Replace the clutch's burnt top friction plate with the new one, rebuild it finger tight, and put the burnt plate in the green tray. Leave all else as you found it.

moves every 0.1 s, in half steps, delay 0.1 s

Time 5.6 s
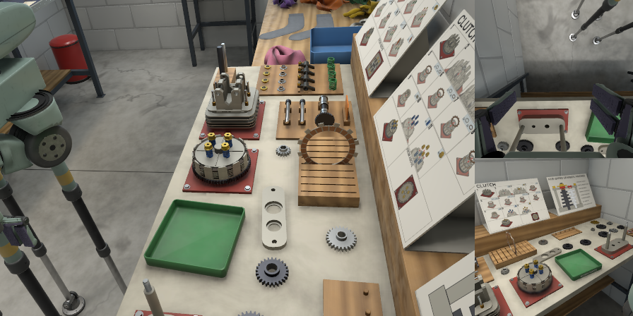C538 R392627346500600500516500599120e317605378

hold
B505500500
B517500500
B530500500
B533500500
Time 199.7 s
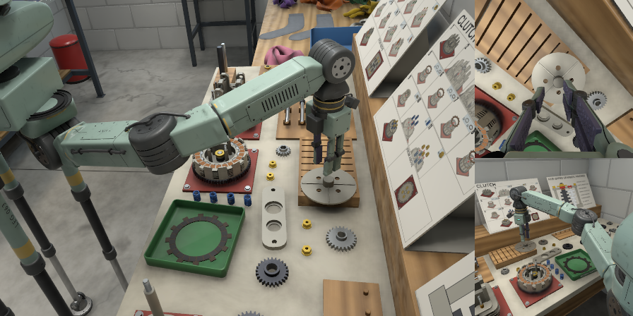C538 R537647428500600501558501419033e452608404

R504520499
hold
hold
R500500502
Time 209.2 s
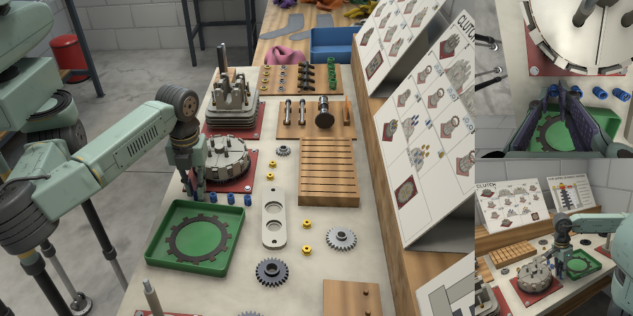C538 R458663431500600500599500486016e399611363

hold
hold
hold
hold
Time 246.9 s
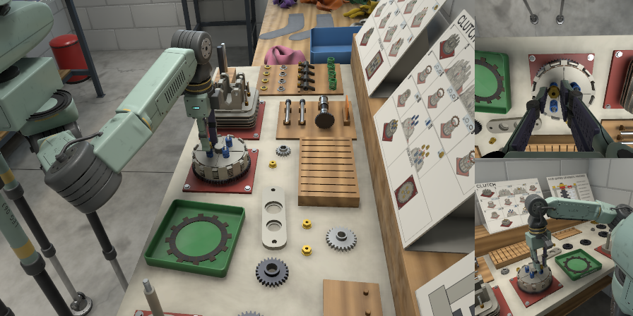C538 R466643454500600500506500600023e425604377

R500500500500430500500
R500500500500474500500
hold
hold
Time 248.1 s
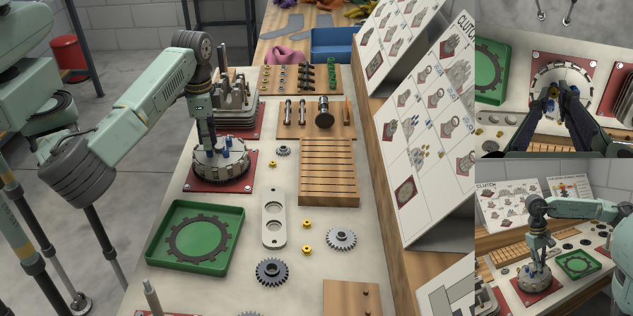C538 R466643454500600500510500600016e423601377

R500500500500618500500e493488502
R500500500500618500500e498496501
R500500500500620500500e500500500
R500500500500618500500e502504499
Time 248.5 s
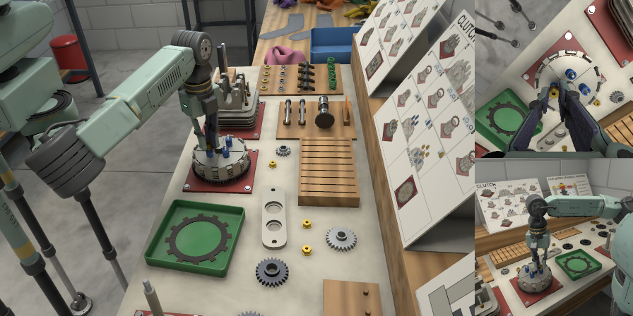C538 R466643454500600500583500556016e420595378

R500500500500620500500e498498500
R500500500500618500500e500498502
R500500500500618500500e502504500
R500500500500618500500e500500500
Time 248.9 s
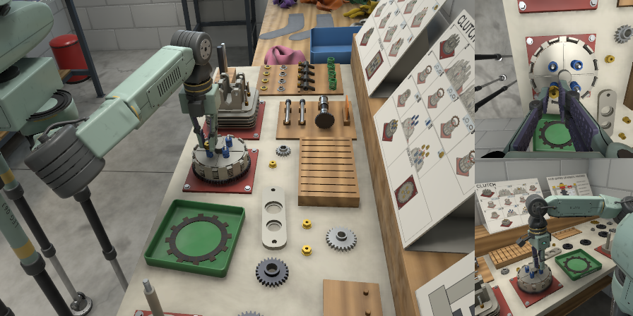C538 R466643454500600500596500471016e419595377

R500500500500620500500e498494501
R500500500500620500500e502500500
R500500500500620500500e502502500
R500500500500618500500e498496501
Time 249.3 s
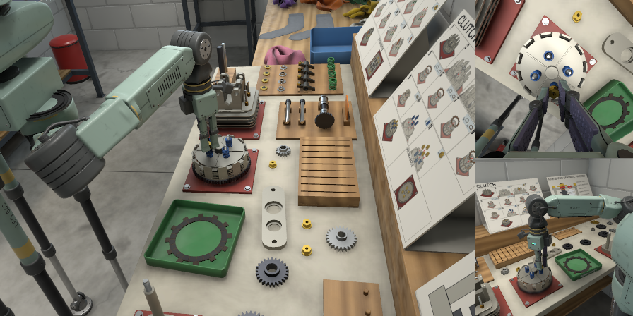C538 R466644454500600500529500404016e420595377

R500500500500620500500e500500500
R500500500500620500500e502504499
R500500500500618500500e500496502
R500500500500620500500e500496502
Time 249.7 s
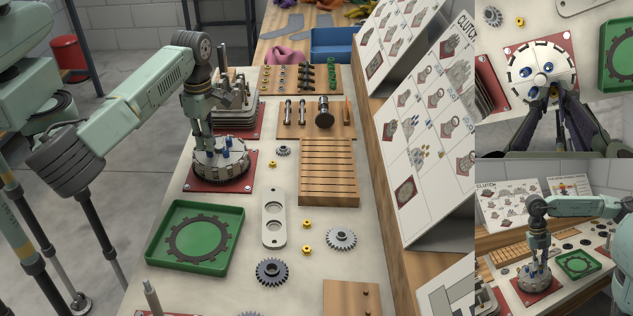C538 R466644454500600500454500411016e420595378

R500500500500620500500e504504501
R500500500500618500500e495490503
R500500500500620500500e493486502
R500500500500612500500e491482504
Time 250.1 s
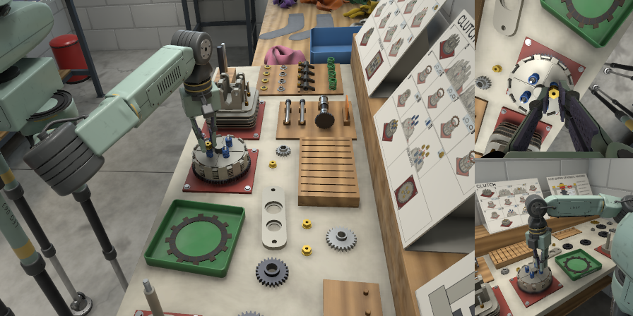C538 R466644454500600500402500479016e419594378

R500500500500572500500
R500500500500526500500
hold
hold
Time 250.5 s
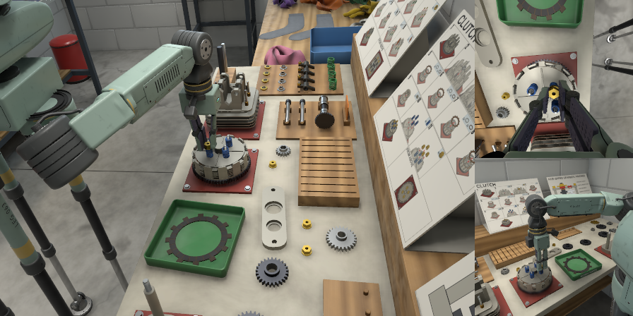C538 R466644454500600500403500523016e417591379

R500500500500450500510
R500500500500402500507e530554489
R500500500500384500500
R500502500500382500500
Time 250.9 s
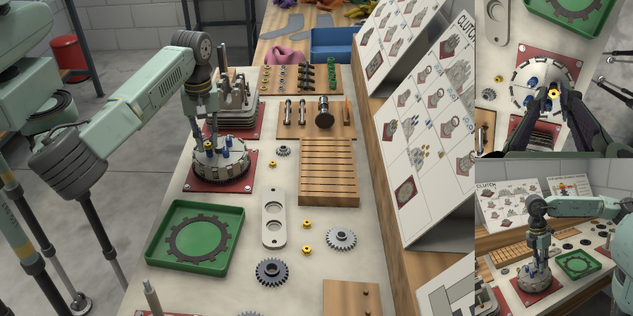C538 R466644454500600500403500477023e420596377

R500502502500382500500e517530498
R500500500500380500500e502504500
R500500500498384500500e500498500
R500500500500384500500e498498500
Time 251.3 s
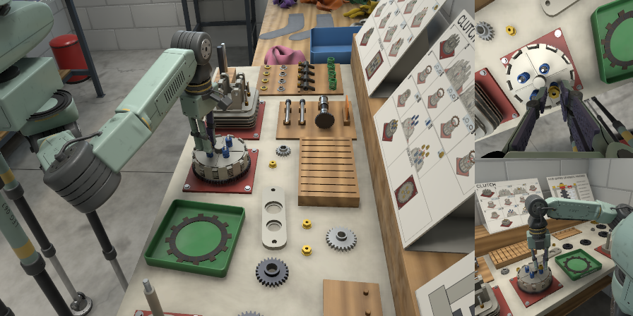C538 R466644454500600500464500407023e424603377

R500500500500380500500e500502500
R500500500500382500500e502506499
R500500500500380500500e500500500
R500500500500384500500e496492501
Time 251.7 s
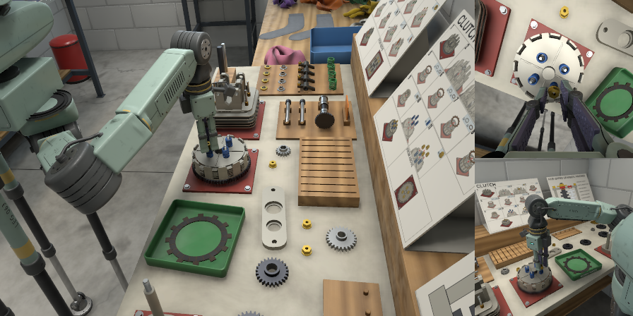C538 R467644454500600500549500413023e424604377

R500500500500382500500e500502500
R500500500500382500500e500502500
R500500500500382500500e500500500
R500500500500384500500e500500500
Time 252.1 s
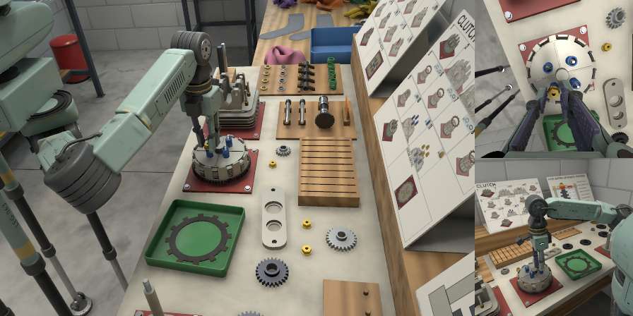C538 R467644454500600500596500471023e424604377

R500500500500382500500e498496500
R500500500500384500500e502502500
R500500500500380500500e504504501
R500500500500380500500e500496502
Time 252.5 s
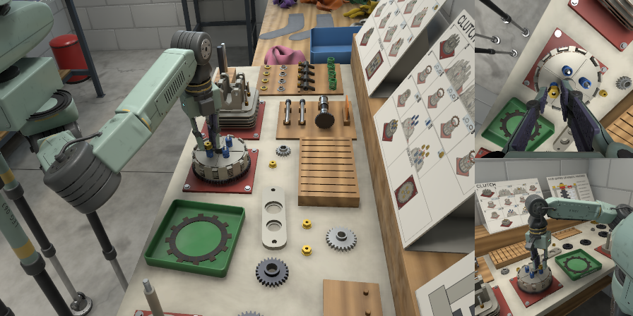C538 R466644454500600500584500555023e424604377

R500500500500382500500e502502500
R500500500500384500500e504504501
R500500500500384500500e498494501
R500500500500390500477e501500502
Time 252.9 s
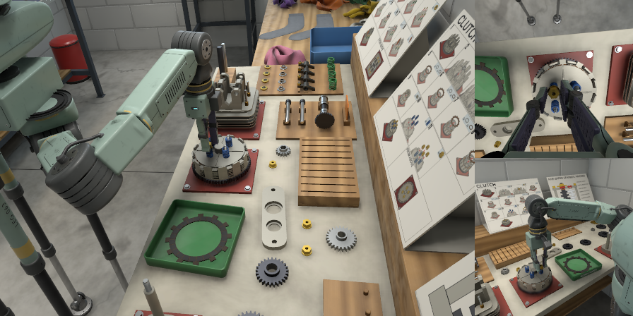C538 R467644454500600500511500599023e425604377

R500500500500432500500
R500500500500476500500
hold
hold
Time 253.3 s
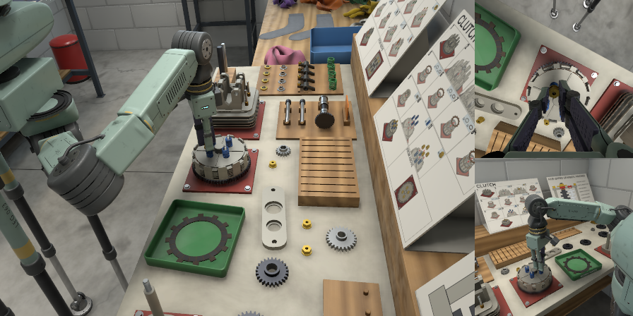C538 R467644454500600500470500595017e425605377

R498500500500500500500
R498500501500508500500
R498500501500548500500
R498500501500592500500
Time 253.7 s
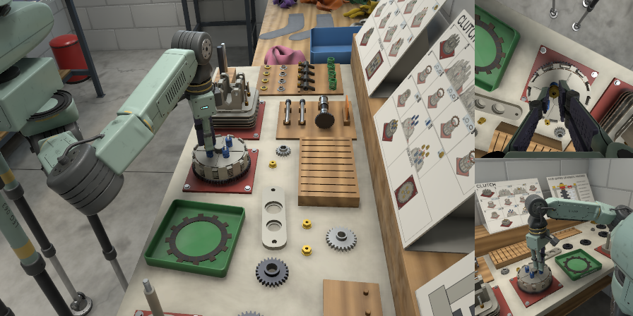C538 R467644454500600500475500597016e425605377

R498500501500616500500e466440506
R498500501500620500500e478462505
R500500502500622500500e493486502
R500500502500622500500e498494501
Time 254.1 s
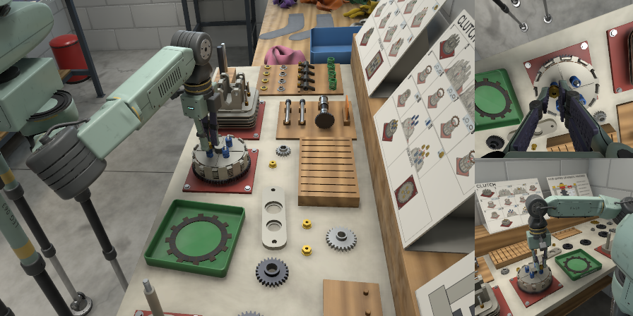C538 R467644454500600500563500578016e420596377

R500500502502622500500e500500500
R500500502502620500500e502504499
R500500502500620500500e500498500
R500500502500620500500e498498500
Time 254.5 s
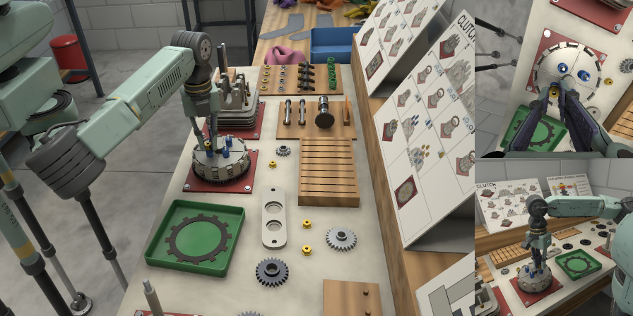C538 R466644454500600500599500512016e420596377

R500500502500622500500e502504499
R501500502500618500500e500502498
R502500500500616500500e498498500
R502500500500620500500e500502500
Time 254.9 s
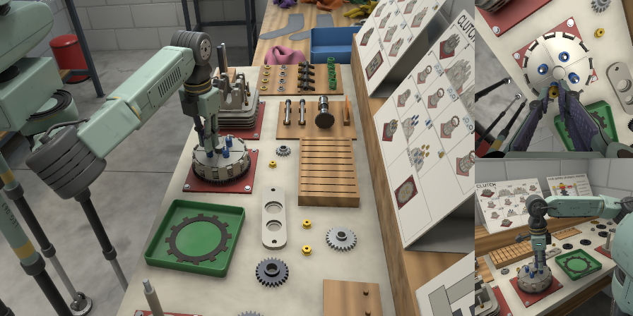C538 R466644454500600500572500431016e420596377

R502500500500618500500e500502498
R502500500500620500500e498496500
R500500500500620500500e500500500
R500500500500618500500e502506499
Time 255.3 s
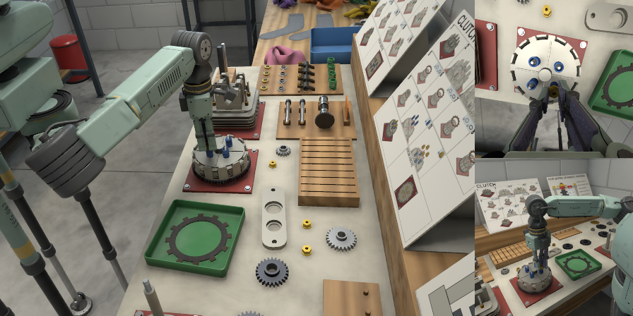C538 R466644454500600500493500400016e420595378

R500500500500616500500e500500500
R500500500500620500500e500498500
R500500500500620500500e502504499
R500500500500620500500e495490503
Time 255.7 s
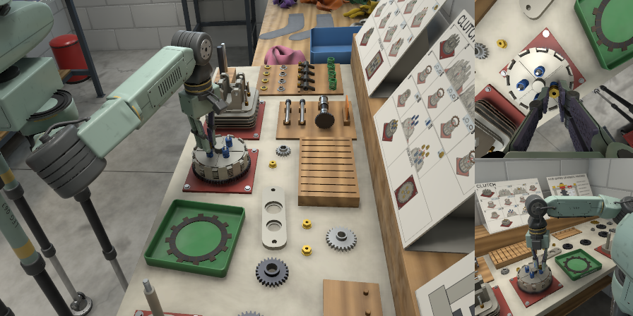C538 R466644454500600500419500441016e420596378

R500500500500618500500e482468508
R500500500500610500500e488480505
R498500500500568500500
R498500500500526500500e502502500
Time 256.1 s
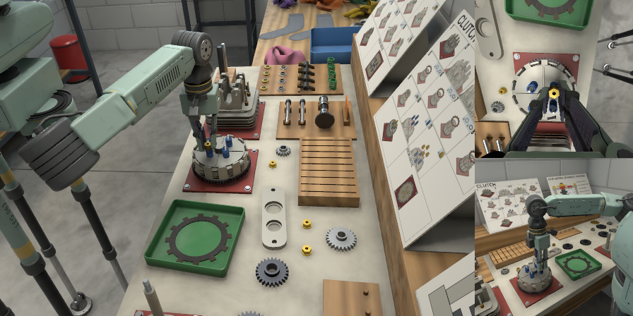C538 R467644454500600500402500521016e418592378

hold
hold
R498500500500450500510
R498500500500400500507
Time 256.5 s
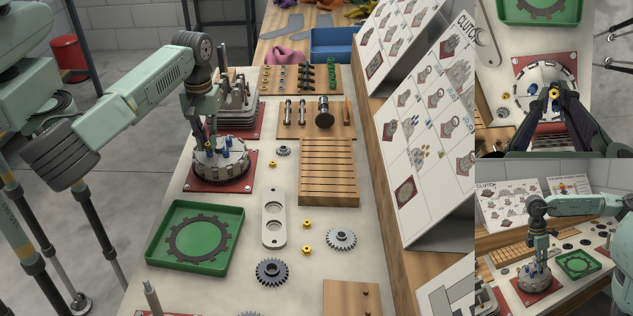C538 R467644454500600500402500519016e418592378

R500500500500380500500e537564493
R502500500500378500500e532554496
R500502500498380500500e516526500
R500500500498380500500e500500500
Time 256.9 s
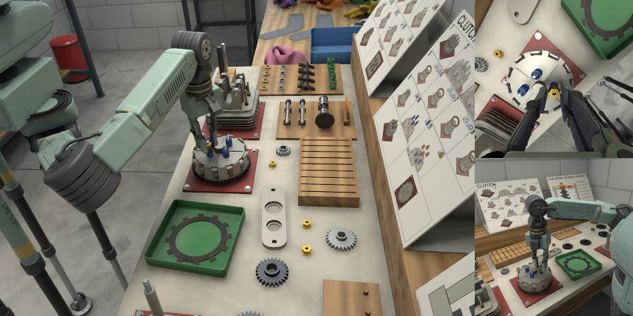C538 R467644454500600500422500437023e424603377

R500500500500380500500e496492501
R500500500500380500500e498498500
R500500500500380500500e498498500
R500500500500382500500e502506499
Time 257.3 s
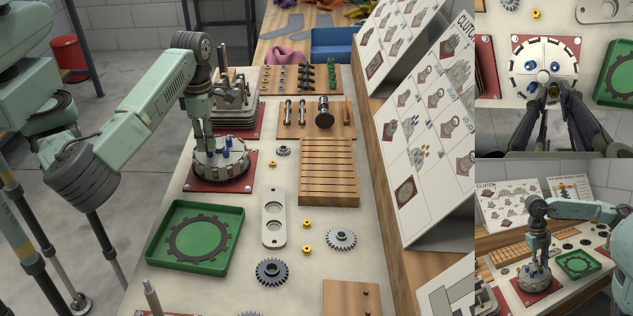C538 R467644454500600500510500401023e424603377

R500500500500380500500e502506499
R500500500500380500500e498498500
R500500500500382500500e496494501
R500500500500380500500e500502500
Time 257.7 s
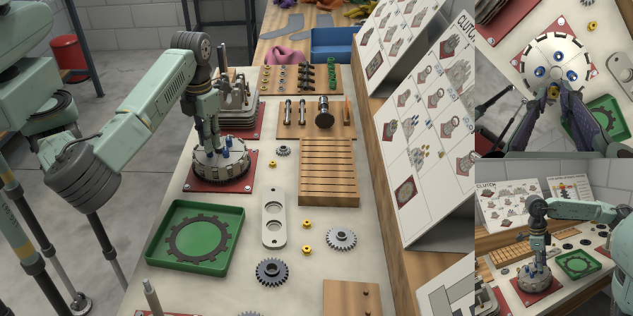C538 R467644454500600500584500445023e424603377

R500500500500380500500e502502500
R500500500500380500500e502502500
R500500500500380500500e502502500
R500500500500378500500e498494501
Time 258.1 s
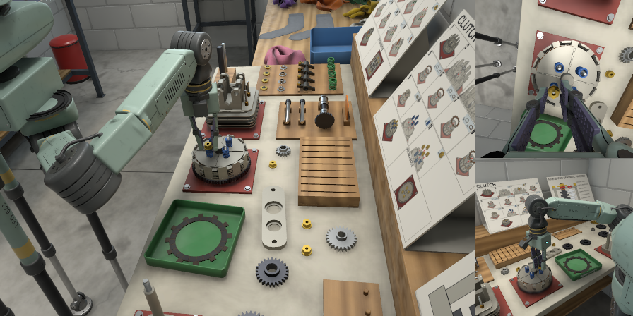C538 R466644454500600500598500519023e424604377

R500500500500378500500e498492501
R498500500500380500500e502502500
R500500500500380500500e502504500
R500500500500380500500e502504500
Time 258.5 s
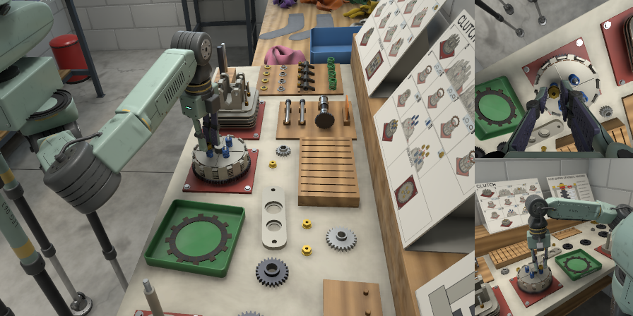C538 R466644454500600500546500589023e424604377

R500500500500380500500e502502500
R500500500500388500477e496488501
R500502500500428500500e491482502
R500500500500472500500
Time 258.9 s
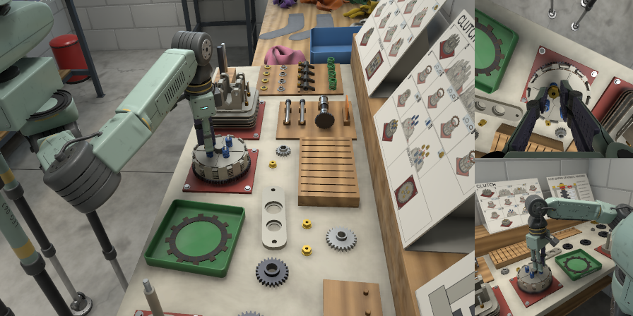C538 R466644454500600500467500594021e424603377

hold
hold
hold
hold
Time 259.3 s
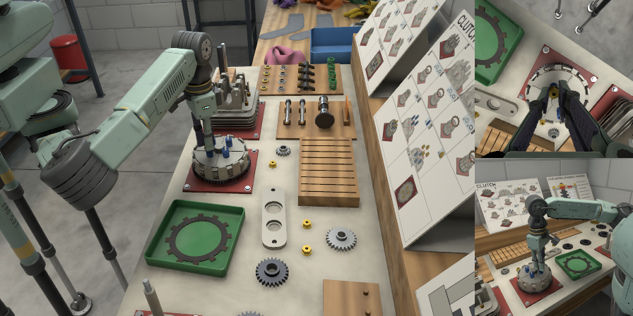C538 R466644454499600500462500593016e423602377

hold
R502500500500508500500
R502500500500550500500
R502500500500594500500
